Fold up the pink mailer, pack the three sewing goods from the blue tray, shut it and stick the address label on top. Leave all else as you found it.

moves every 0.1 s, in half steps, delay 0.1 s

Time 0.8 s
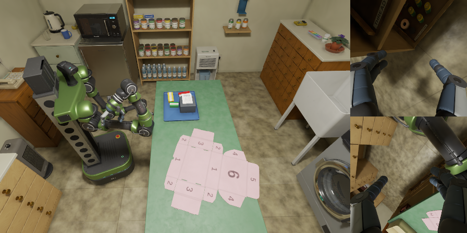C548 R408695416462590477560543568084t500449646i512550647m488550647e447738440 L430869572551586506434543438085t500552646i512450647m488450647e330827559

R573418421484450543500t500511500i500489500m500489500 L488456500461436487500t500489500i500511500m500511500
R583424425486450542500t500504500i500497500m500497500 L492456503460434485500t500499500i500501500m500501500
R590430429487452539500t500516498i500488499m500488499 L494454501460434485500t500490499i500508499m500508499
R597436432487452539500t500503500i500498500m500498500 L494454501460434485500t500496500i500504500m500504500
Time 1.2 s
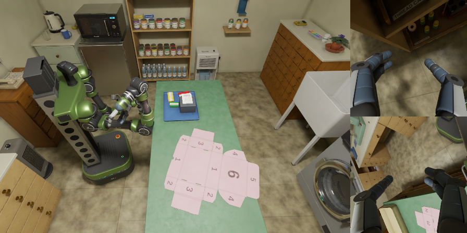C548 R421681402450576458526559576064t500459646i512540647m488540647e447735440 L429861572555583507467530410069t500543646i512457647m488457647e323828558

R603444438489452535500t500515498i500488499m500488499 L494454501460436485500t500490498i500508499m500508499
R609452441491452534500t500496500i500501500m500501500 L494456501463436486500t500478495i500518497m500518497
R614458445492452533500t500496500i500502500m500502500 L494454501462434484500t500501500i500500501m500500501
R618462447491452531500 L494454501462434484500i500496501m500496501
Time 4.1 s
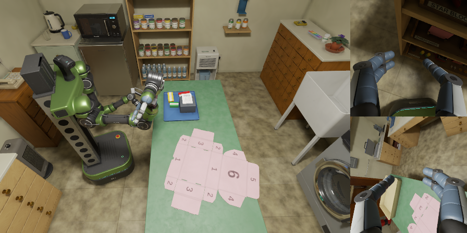C548 R452655386454556431471565571060t500461645i512538647m488538647e447716441 L427836572560579514529495404059t500539645i512462647m488462647e310815554

R498440501e499444503 L500442500e503448501
R498444501e501448502 L500446500e503448501
R497444502e501448502 L500446500e501448502
R497446502e501450502 L498446501e500448500
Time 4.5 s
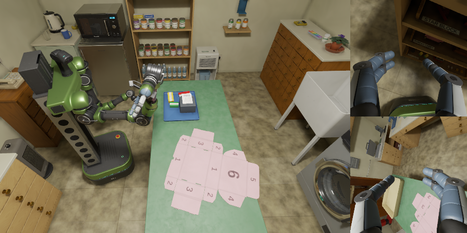C548 R452645386454555431471565571060t500461645i512538647m488538647e447706441 L428826572560579514529495404059t500539645i512462647m488462647e311806554

R497448502e501452502 L498448501e500448500
R497446502e501450502 L498448501e500448500
R496446500e501452502 L498450501e500448500
R496444500e501448502 L498446501e500448500
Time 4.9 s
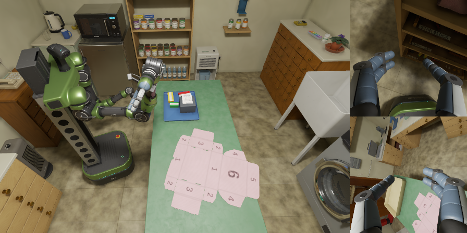C548 R452636386454556431471565571060t500461645i512538647m488538647e447697441 L428817572560579514529495404059t500539645i512462647m488462647e311797554

R496446500e501450502 L498446501e500448500
R497446502e501450502 L498446501e500448500
R497448502e501452502 L498448501e500448500
R497444502e501448502 L498446501e500448500
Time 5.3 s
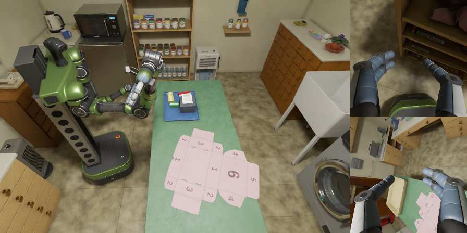C548 R452627386454556431471565571060t500461645i512538647m488538647e447689441 L428808572560579514529495404059t500539645i512462647m488462647e311788554

R497444502e501448502 L497446499e500448500
R497446502e501448502 L497446499e500448500
R496448500e501452502 L498448501e500448500
R496444500e501448502 L498446501e503448501
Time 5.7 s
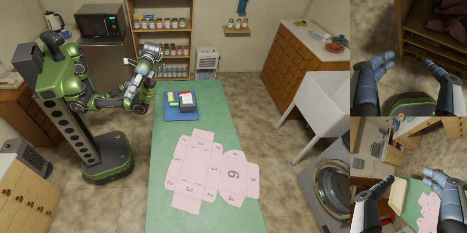C548 R452618386454556431471565571060t500461645i512538647m488538647e447680441 L427799572560579514529495404059t500539645i512462647m488462647e310779554

R496444500e501448502 L498446501e503448501
R497446502e501450502 L498448501e501448502
R497448502e501452502 L498450501e500448500
R497446502e501450502 L498448501e501448502
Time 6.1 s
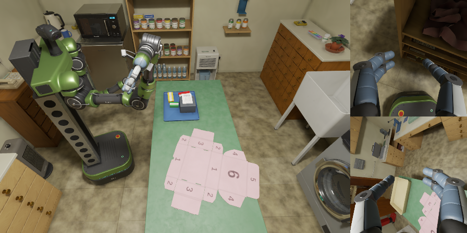C548 R452609386454556431471565571060t500461645i512538647m488538647e447671441 L428790572560579514529495404059t500539645i512462647m488462647e310770554

R497446502e501450502 L498448501e500448500
R497444502e501448502 L498446501e503448501
R497444502e501448502 L498444501e503448501
R496444500e501448502 L498444501e503448501
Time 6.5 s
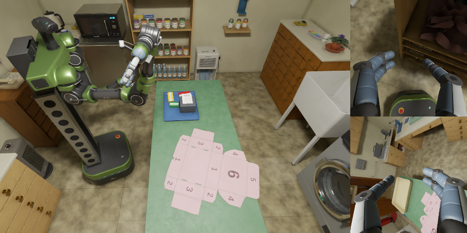C548 R452601386454556431471565571060t500461645i512538647m488538647e447662441 L428781572560579514529495404059t500539645i512462647m488462647e311761554

R496446500e501450502 L498446501e501448502
R496448500e501452502 L497448499e500448500
R497450502e501452502 L497450499e500448500
R497448502e501452502 L498450501e500448500
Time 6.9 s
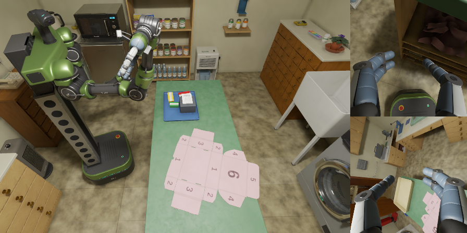C548 R452592386454556431471565571060t500461645i512538647m488538647e447653441 L428772572560579514529495404059t500539645i512462647m488462647e310752554

R497444502e501448502 L498446501e503448501
R497444502e501448502 L498446501e503448501
R497446502e501450502 L498446501e503448501
R496446500e501450502 L498448501e501448502
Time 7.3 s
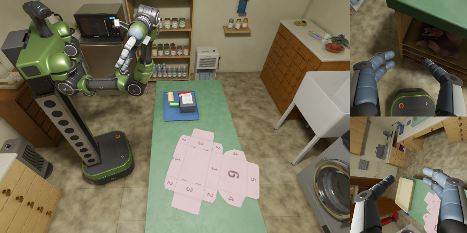C548 R452583386454556431471565571060t500461645i512538647m488538647e447644441 L428763572560579514529495404059t500539645i512462647m488462647e310743554

R496448500e501452502 L498450501e500448500
R496452500e501456502 L498454501e500448500
R495460503e501464502 L496462500e497450499
R495470503e501474502 L496470500e499462498
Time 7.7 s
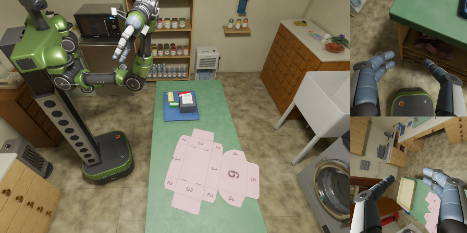C548 R452575386454556431471565571060t500461645i512538647m488538647e447636441 L428755572560579514529495404059t500539645i512462647m488462647e310734554

R497478502 L498478501e500474500
R497486502 L498486501
hold
hold
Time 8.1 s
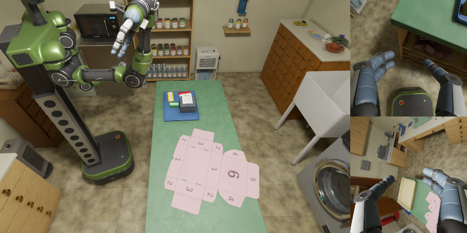C548 R452571386454556431471565571060t500461645i512538647m488538647e447634441 L428752572560579514529495404059t500539645i512462647m488462647e310731554

hold
R496492500 L498492501
R496478500e501484502 L498480501e503482501
R496462500e501466502 L498462501e503464501
R495444503e499448503 L498444501e503450501
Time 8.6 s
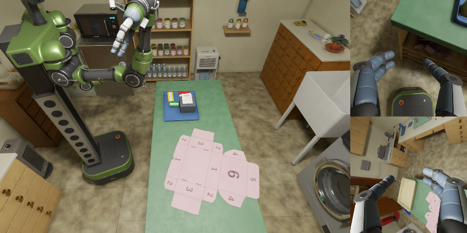C548 R452570386454555431471565571060t500461645i512538647m488538647e447631441 L428750572560579514529495404059t500539645i512462647m488462647e310729554

R495436503e499440503 L496436500e504446502
R495434503e499438503 L496436500e504446502
R497438502e499442503 L497440502e503446501
R497442502e501446502 L498444501e503446501
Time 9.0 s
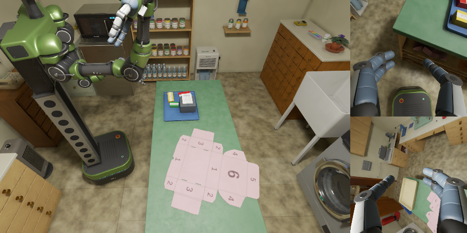C548 R452559386454556431471565571060t500461645i512538647m488538647e447620441 L427740572560579514529495404059t500539645i512462647m488462647e310719554

R496444500e501448502 L498446501e503446501
R496444500e501448502 L498446501e503446501
R494450501e501454502 L498452501e500446500
R494462501e501466502 L498464501e499452498
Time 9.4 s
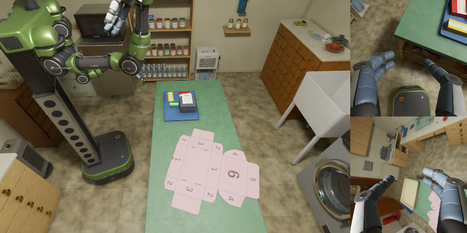C548 R452550386454556431471565571060t500461645i512538647m488538647e447611441 L428730572560579514529495404059t500539645i512462647m488462647e310710554

hold
R497492502
hold
hold
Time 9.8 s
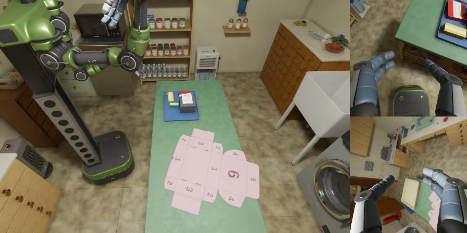C548 R452547386454556431471565571060t500461645i512538647m488538647e447609441 L428727572560579514529495404059t500539645i512462647m488462647e310706554

hold
hold
hold
B501497499
B502492497
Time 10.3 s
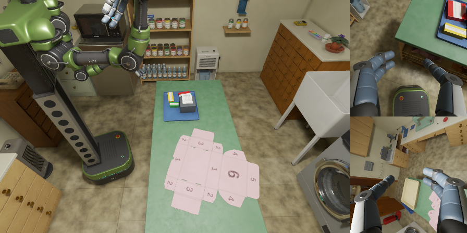C548 R452547386454556431471565571060t500461645i512538647m488538647e447609440 L428727572560579514529495404059t500539645i512462647m488462647e310706553

L497498499 B503485494
B505478491
B507471488
B508465486
